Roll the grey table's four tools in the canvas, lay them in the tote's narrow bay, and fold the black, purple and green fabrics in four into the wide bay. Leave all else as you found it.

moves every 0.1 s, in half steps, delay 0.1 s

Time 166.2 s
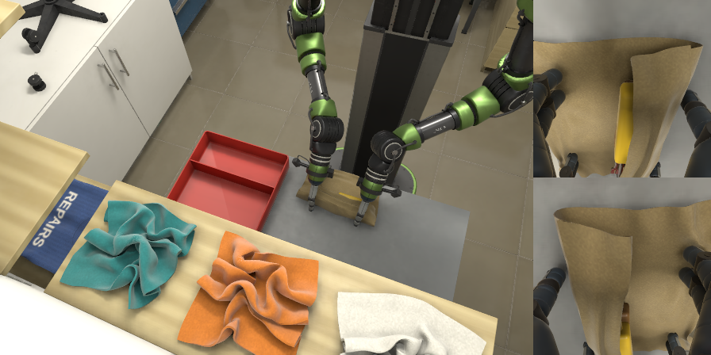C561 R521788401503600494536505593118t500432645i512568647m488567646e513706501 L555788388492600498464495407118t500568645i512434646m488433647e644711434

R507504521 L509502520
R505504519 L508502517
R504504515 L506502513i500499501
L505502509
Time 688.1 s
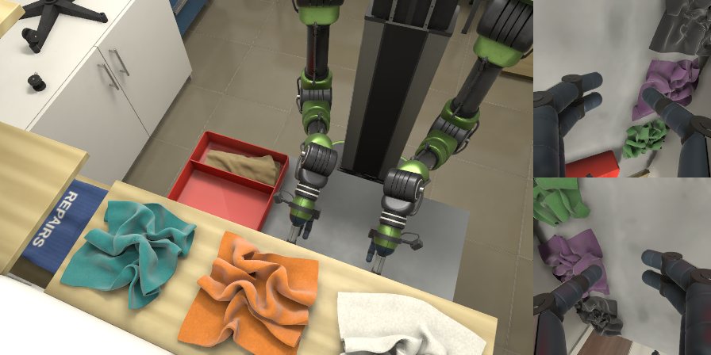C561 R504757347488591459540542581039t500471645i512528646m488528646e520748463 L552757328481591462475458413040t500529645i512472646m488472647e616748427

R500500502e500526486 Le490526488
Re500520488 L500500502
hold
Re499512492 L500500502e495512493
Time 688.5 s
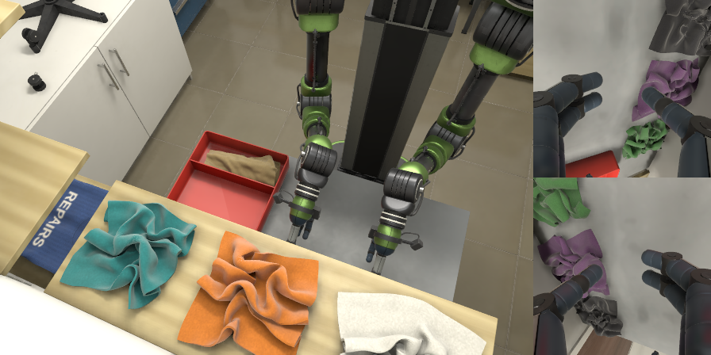C561 R504757347487591459540542581039t500471645i512528646m488528646e520753461 L552757328481591462475458413040t500529645i512472646m488472647e615753425

R502500502
hold
hold
hold
R498508490502500500500t500502500i500498500m500498500 L495506491500500498500t500498500i500502500m500502499
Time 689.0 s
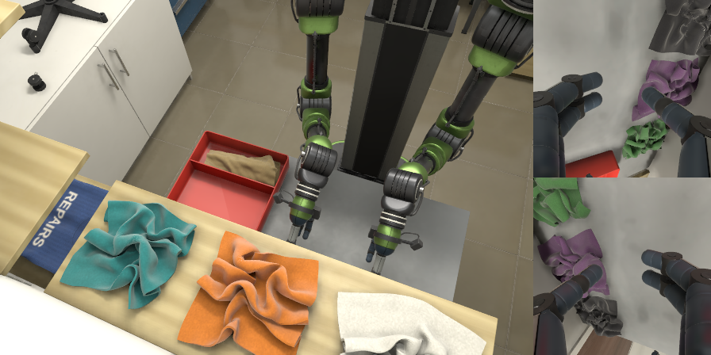C561 R504757347487591459540542581039t500471645i512528646m488528646e520755460 L552757328481591462475458413040t500529645i512472646m488472647e614755424

R493516477502498500500t500503500i500497500 L489516478502500498500t500497500m500504499
R490526460504496501500t500502500i500498500 L479526463505502497500t500498500m500502500
R488532448506496501500t500505499i500496499m500496499 L473532453505502497500t500495499i500504499m500504499
R486536441506496501500t500499500i500501500m500500501 L469534447505504497500t500500501i500500501m500499500
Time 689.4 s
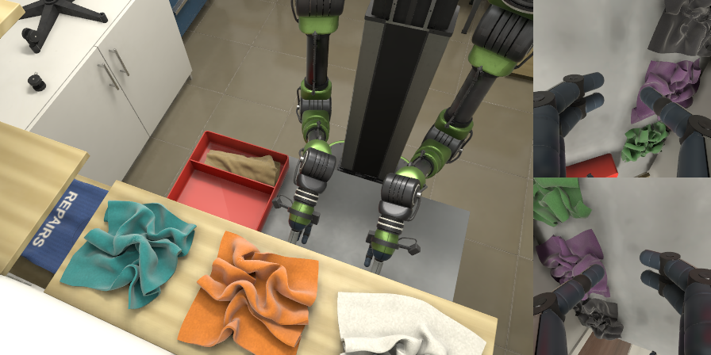C561 R503760343488591461539541582035t500473645i512526646m488526646e520754457 L550760325482591463474460412036t500527645i512474646m488475646e612754422

R484536441506496501500i500501500 L470536445505502497500
R484538443506494499500t500498501m500501501 L472536445505502497500t500502501i500499501
R484538443506494499500 L471536447505502497500
R484538441506494501500 L469536447505504495500
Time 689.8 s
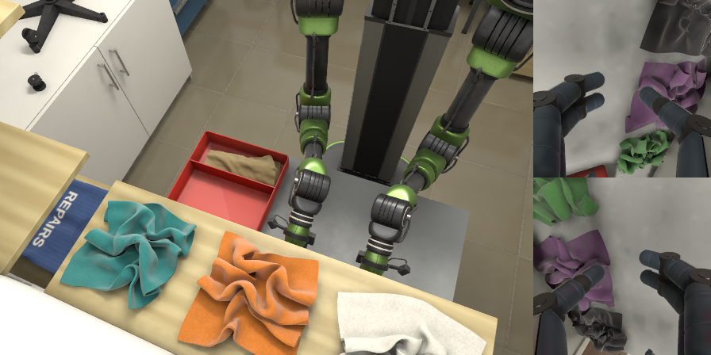C561 R500767332489593465537537585036t500473645i512526646m488526647e518752448 L544767315484593466472463411035t500527646i512474647m488474646e607752414

R484536441508496501500 L470536445505504495500
R486536441510496499500 L470536445507504495500
R486536441514494498500 L472536445511502494500
R486536443519494497500 L473536448515502492500
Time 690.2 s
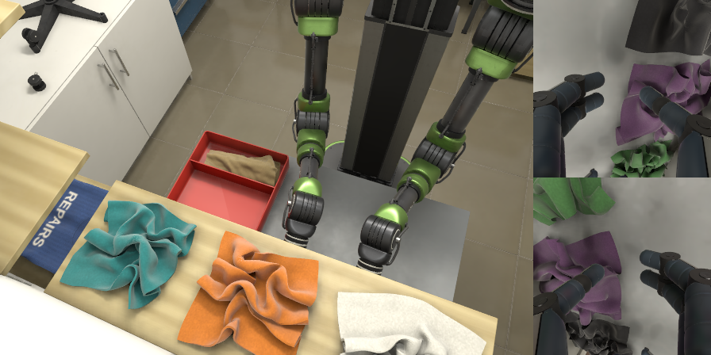C561 R497774322490595469534532588036t500473646i512526646m488526647e517748438 L539773305487595470469468411036t500527646i512474647m488474646e601748405

R486534447521494495500 L475534448520502491500
R485532451523494493500 L477532452524502489500
R486530456525494494500 L478530454524502489500
R488528458525494494500 L482530459524502489500
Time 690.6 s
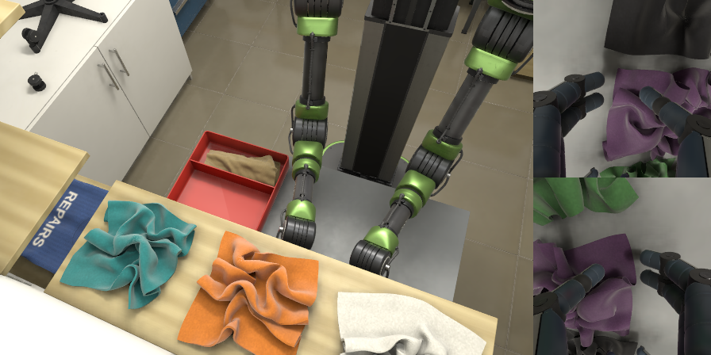C561 R494781312494598482532520593036t500473646i512526646m488526647e514741424 L534780296492598482466480408036t500527646i512474647m488474646e593740393

R489528464523496493500 L485530465524502489500
R492524475519498493500 L490526474520502491500
R494518485515500494500 L494518483515500494500
R497510493 L499510494
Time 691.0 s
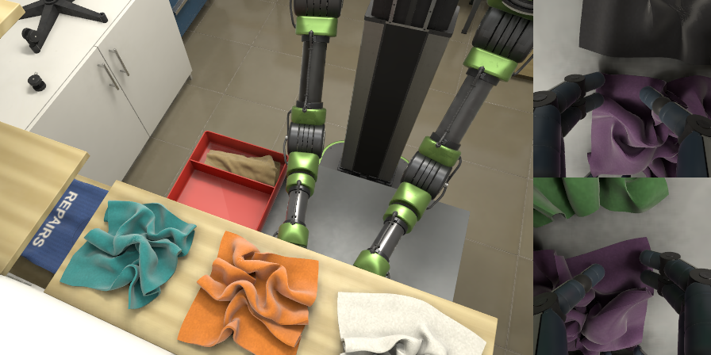C561 R492786305498600496530504595036t500473646i512526646m488526647e511730410 L531786289499600497464496407036t500527646i512474647m488474646e586728380

R500506500 L500504500
R502504502 L501504504
R501506504 L502504502
R502506502 L500506502
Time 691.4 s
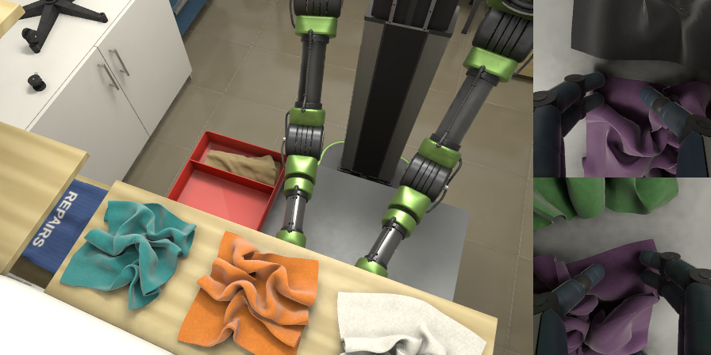C561 R492788304500600500530500595036t500473646i512526646m488526647e510726407 L531788288500600500465500407036t500527646i512474647m488474646e585725377

R500506502 L500506502
R500508502 L500508502
hold
Li500499500
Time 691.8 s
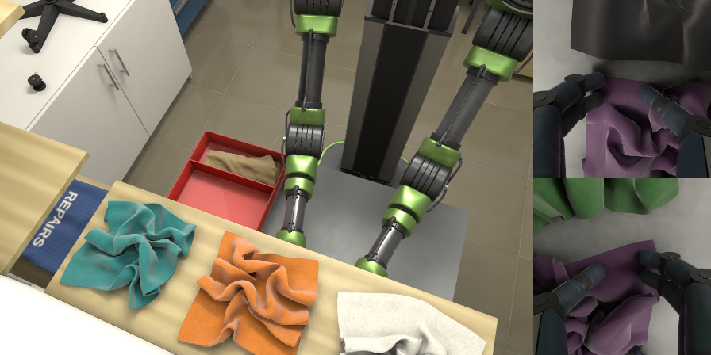C561 R492788304500600500530500595036t500473646i512526646m488526647e510726407 L531789288500600500465500406035t500527646i512474647m488474646e584724377

Lt500501500m500500501
Rt500499500 L502508502
R502508502
Rm500500499
Rt500502500i500498501m500498500 Lt500498500i500502500m500503501
R501508504t500506498i500496499m500495499 L501508504t500494498i500504499m500504499
R503508508t500512496i500491498m500491498 L503508507t500488496i500509498m500509498
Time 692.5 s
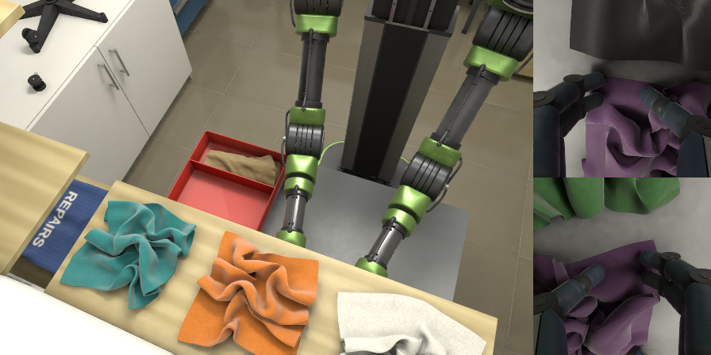C561 R492789304500600500530500595035t500474645i512526646m488526646e510726406 L531789288500600500464500407036t500527646i512474646m488474646e584724376

Rt500516495i500488497m500487497 L503508508500500500500t500483494i500513496m500513496
R503506508t500513496i500490498 L503506508
R503504508t500509498i500492499m500492499 L503504508t500491497i500508498m500508498
R502502510t500506499i500494499m500494499 L503500508t500495499i500506500m500506500
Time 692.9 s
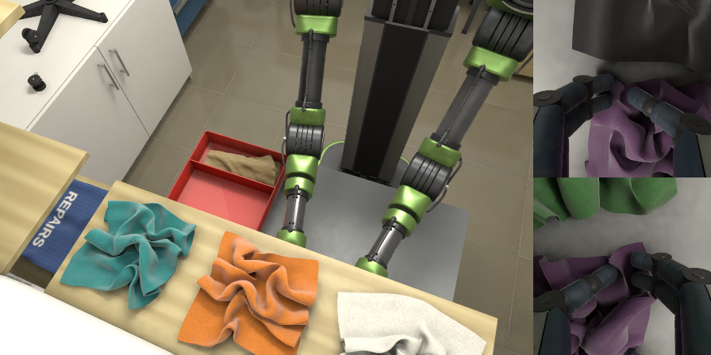C561 R492789305500600500530500595010t500488641i512515644m488515644e510727407 L531789289500600501464501407009t500511640i512485643m488485643e585725377

R502500510t500505499i500495499m500494499 L504500511t500496500
R503500508t500504499i500495499 Lt500497500i500504500m500504500
R503500508t500504499m500495499 L505500509t500496500i500504500m500504500
R503500508t500504500i500496500 L503500508t500496500i500504500m500504500
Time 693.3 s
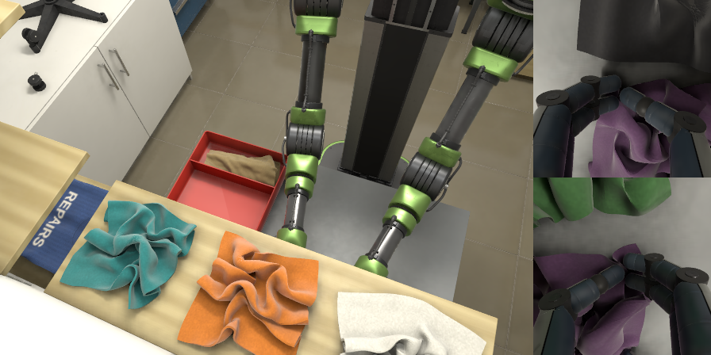C561 R492790306500600500530500595000t500494640i512509642m488509643e510728409 L531790290500600500464500407000t500506640i512491643m488491643e585727379

Rm500496500
Rt500503500
Rt500501500i500499500m500498500 Lt500498500i500502500m500502500
Rt500499501i500500501m500499501 Lt500501502i500500501m500500501
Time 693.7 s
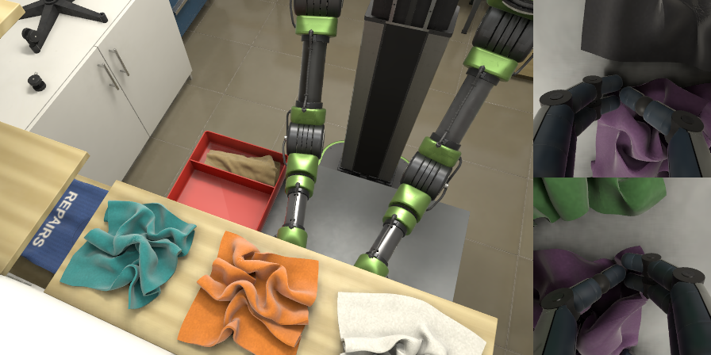C561 R492789307500600500530500595000t500494641i512508644m488508644e511729410 L531789291500600500464500407000t500507642i512492644m488491644e586728379

Rt500497502i500502501m500501501 Lt500503502i500498501m500499501
Ri500502501 Lt500502502i500499501
Rt500500501i500500501m500499501 Lt500498500i500501500m500502500
Rt500502500i500499500m500499500 Lt500497499i500502500
Lt500497499
Rt500502499i500498500m500498500 Lm500502500
Rt500502499 Lt500496499
hold
Li500502500
Li500503499m500503499
R502500502 L501502504
R502496502 L503498505498500500500
R501492504498500502500 L503494507498500502500
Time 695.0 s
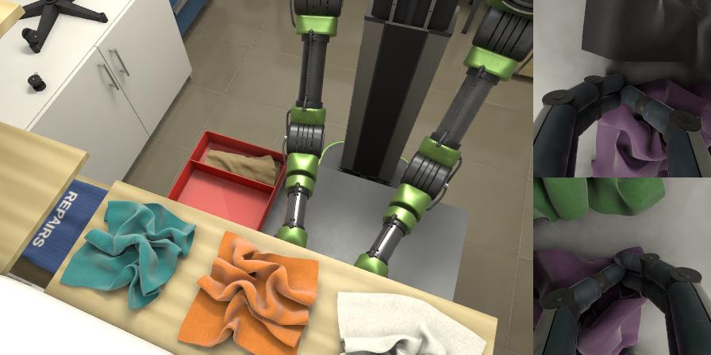C561 R493789307500600500530500595000t500493643i512507644m488507645e511729410 L531789291500600500464500407000t500507644i512492645m488492645e586728379

R503488508496500501500 L505490509496500501500
R504486513494502501500t500503500 L504486511496500501500t500496498
R506488515494502501500i500499500 L506486515494500501500
R506490515493502503500t500503499m500498499 L506490517493500503500
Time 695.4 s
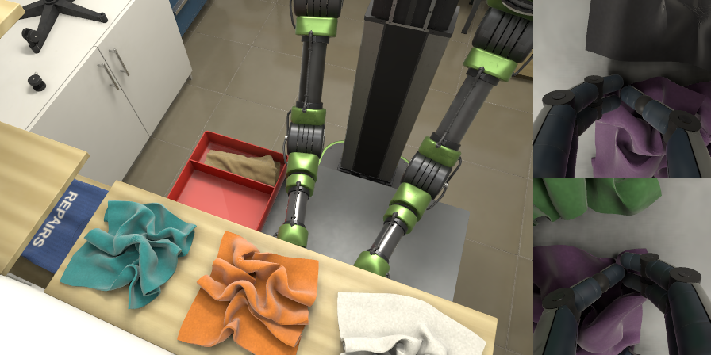C561 R493788308499600498530502595000t500494643i512507644m488507645e511731412 L532788292499600498464498407000t500507644i512492645m488492645e587730382

R506492515493502503500t500503499i500497499m500497499 L506492517493500503500
R506492517m500496499 L506492515
R506492517496502501500t500503499 L506492515496500501500
R506492517494502501500 L506492515494500501500
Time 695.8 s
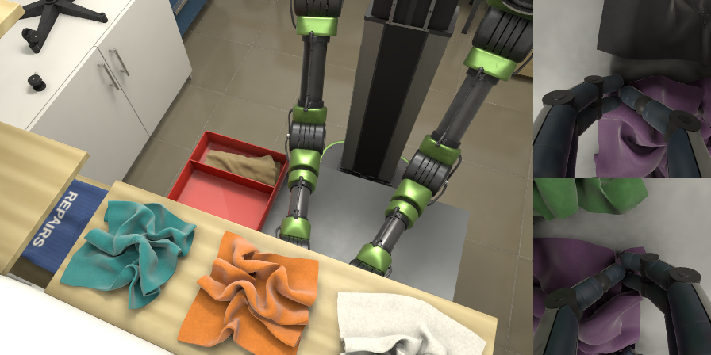C561 R494786310498600494531506595000t500494643i512507645m488507645e512735416 L533786294498600494464494407000t500507643i512492645m488492645e589734385

R506492515494502501500 L506492515494500501500
R504494513496502501500 L506494513496500501500
R505494509498502502500 L504496511498500502500
R503498507
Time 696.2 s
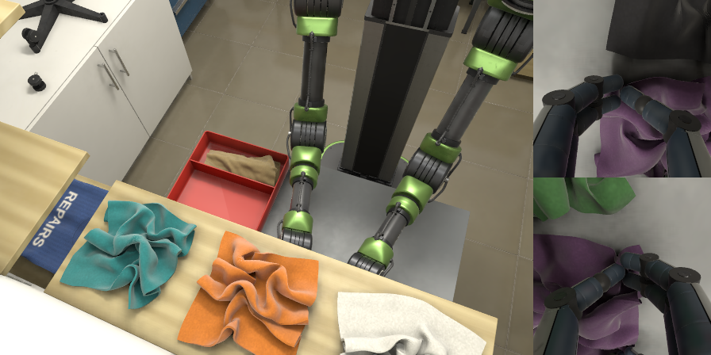C561 R495785313497600491532509594000t500494643i512507645m488507645e513738420 L534785296497600491465491407000t500507643i512492645m488492645e591737389

L501498504
hold
hold
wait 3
R500496502
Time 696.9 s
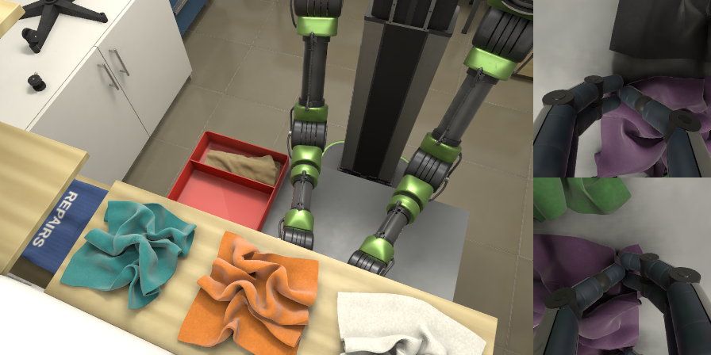C561 R495785313496600491533510594000t500494643i512507645m488507645e514739421 L534785297496600491465490407000t500507643i512492645m488492645e591738390

hold
hold
hold
R502498510498500502500 L503498508498500502500
R506496517496502501500 L506496517496500501500
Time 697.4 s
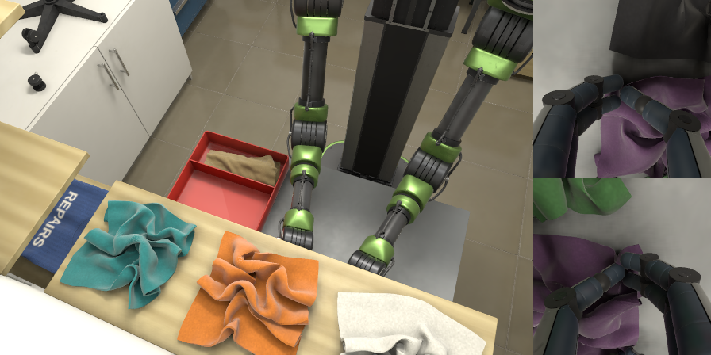C561 R495785313496600491533510594000t500494643i512507645m488507645e514739421 L534785297496600491465490407000t500507643i512492645m488492645e591738390

R510496528494502501500 L510494528493498503500
R511494532492504503500 L513492532492496503500
R513494536492504503500 L515494537492496503500
R513494536492504503500 L515494537492496503500
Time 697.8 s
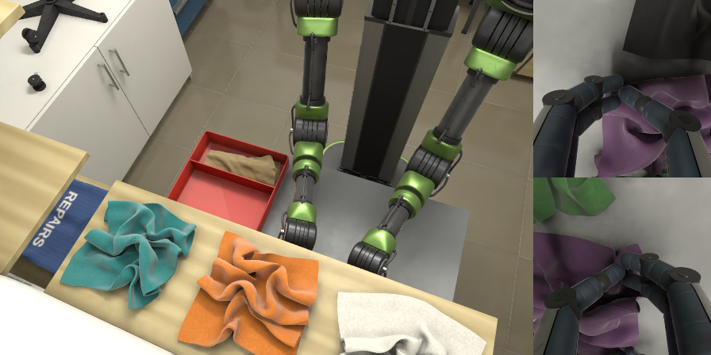C561 R496784317495599487534514593000t500494643i512507645m488507645e515742426 L536784301495599487466486407000t500507643i512492645m488492645e594741394

R511494536494504501500 L515494537493498503500
R511494536494504501500 L515494535493496503500
R511494536496504501500 L515494535
R511494536496504501500 L517494537496496501500
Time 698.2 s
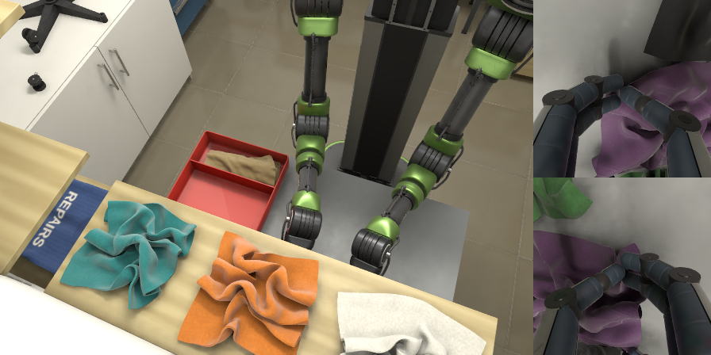C561 R498783324494598483536519591000t500494643i512507645m488507645e516746433 L538783307493598482468481407000t500507643i512492645m488492645e598746401

R511492536496504501500 L517494537
R511492536496504501500 L517494537498496502500
R511494538496504499500 L517494535498496502500
R509494538496506499500 L517492535
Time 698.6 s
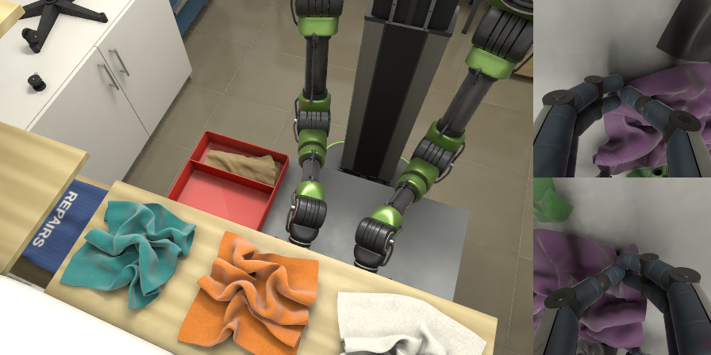C561 R500782330492598480538521590000t500494643i512507645m488507645e518749440 L541782313493598480471479407000t500507643i512492645m488492645e602749407

R509492536 L517492535498498502500
R509492536498504502500 L517494535498498502500
R511494536498504500500 L517494535498496502500
R511494538496506499500 L517494535498496502500
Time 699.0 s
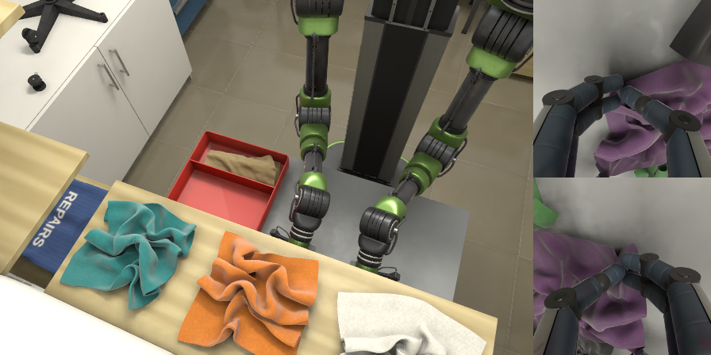C561 R502781336492597478541523588000t500494643i512507645m488507645e519752447 L544781319492597479472477407000t500507643i512492645m488492645e605752413

R511494536496506499500 L515492535498496502500
R509494536 L515492535496498501500
R508494529498504502500 L514494528498498502500
R505494521 L511496522498498502500
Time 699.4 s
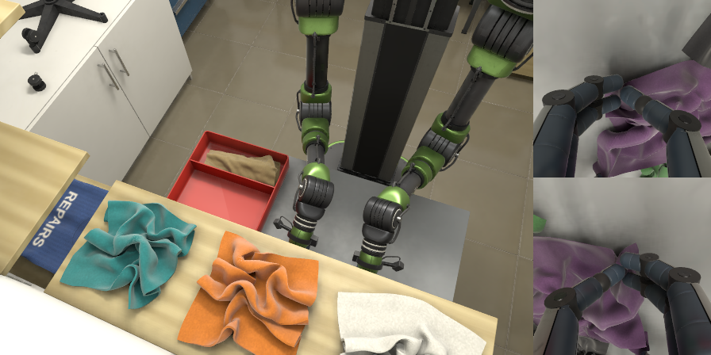C561 R504780342491597477543525587000t500494643i512507645m488507645e519754453 L547780325491597477474475407000t500507643i512492645m488492645e609753418

R504496513 L506498513
hold
hold
hold
hold
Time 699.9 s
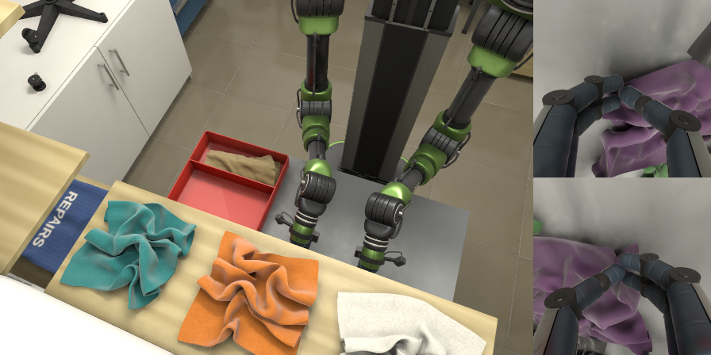C561 R504780344490597476544526586000t500494643i512507645m488507645e520754456 L548780327491597476475475406000t500507643i512492645m488492645e611754421

R502496510498502500500 L505496509
R503496519 L510494516498498500500
R504494531498504500500 L516492527498496502500
R505492537498504500500 L519492533498496502500
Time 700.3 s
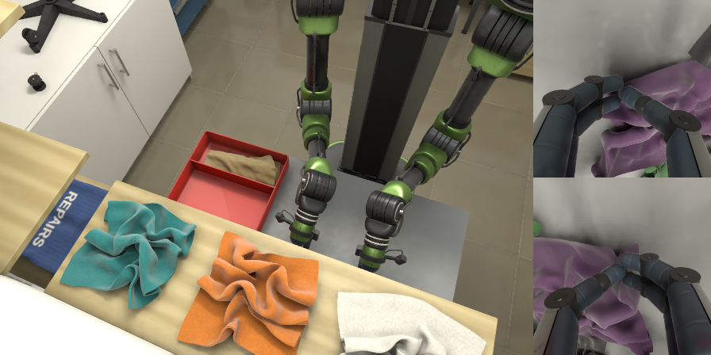C561 R504779346490596475545526585000t500494643i512507645m488507645e520754457 L549780328491597476476474406000t500507643i512492645m488492645e612754422

R506490543496504499500 L521490537497496504500
R506490543496504499500 L523490538498496502500
R504488543496504499500 L523488536498496502500
R504486541496504499500 L523486534498496502500
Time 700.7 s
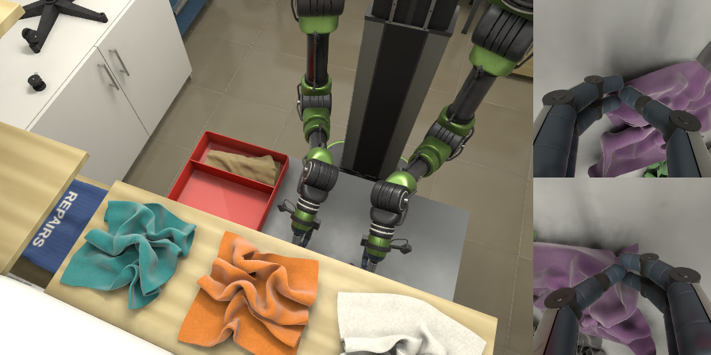C561 R505778353490596474547528584000t500494643i512507645m488507645e520755464 L553778334490596474479472406000t500507643i512492645m488492645e616755427

R504484541496504499500 L521484533497496504500
R504480541496504501500 L521480533497496504500
R504478539498504502500 L521478533498496502500
R503476537498504502500 L522476532498496502500
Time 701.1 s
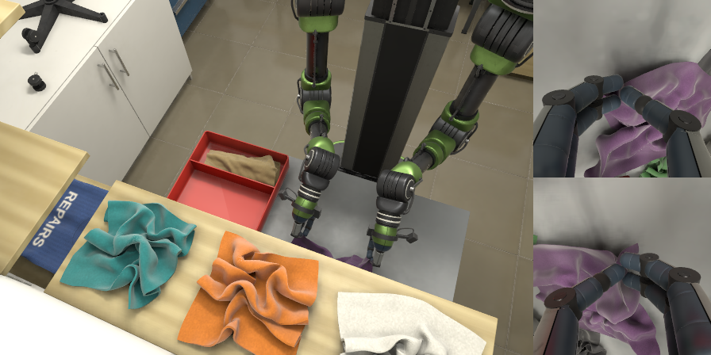C561 R506775360489595471549530582000t500494643i512507645m488507645e520756471 L557775340489595472482470406000t500507643i512492645m488492645e620756432

R503476537498504500500 L522476530498496502500
R501476536496504499500 L522476530498496502500
R500476538496504499500 L522476530496496501500
R503476537496504499500 L520476529496496501500
